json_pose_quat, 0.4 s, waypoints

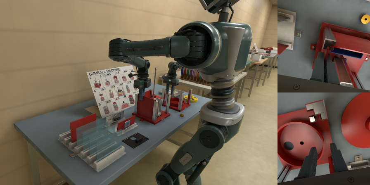R 396 -280 806, 1 0 -100, 100 0 1, 28. L 400 69 852, -2 0 -100, -1 -100 0, 3. Base. Camera -232 909 1255, 58 -74 -33, -77 -63 6
{"right": {"position": [0.396, -0.280, 0.806], "rotation": [0.004, 0.708, 0.706, 0.002], "gripper": 0.028}, "left": {"position": [0.400, 0.069, 0.852], "rotation": [0.000, -1.000, 0.003, 0.011], "gripper": 0.003}, "base": [0.000, 0.000, 0.000]}

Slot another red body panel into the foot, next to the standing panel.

{"left": {"position": [0.400, 0.069, 0.847], "gripper": 0.000}}
